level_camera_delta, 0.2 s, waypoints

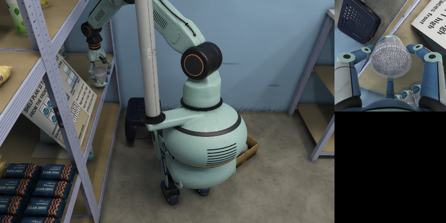R -345 824 1232, 0 100 0, -99 0 -15, 80, tips 0 -47 147, 42 24 147, -42 24 147. Base. Camera 1393, 1 66 75, 100 -2 0

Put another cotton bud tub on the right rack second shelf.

R492516506500500501485t500512498i483491497m517492497 B500500500
